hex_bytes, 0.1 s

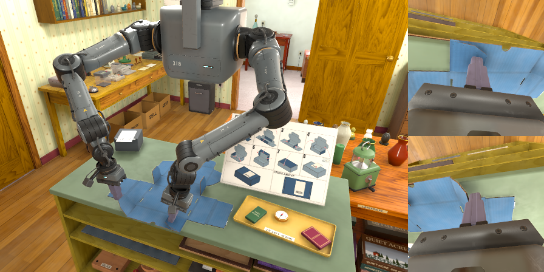R -315 707 839, 13 99 4, -93 11 35, 0. L -107 741 763, -22 97 8, -91 -23 33, 0. Base. Camera 763, 0 47 88, 100 -1 0

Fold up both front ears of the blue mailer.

80473E82287E8447F4FEC800800800800800800FFF800800800
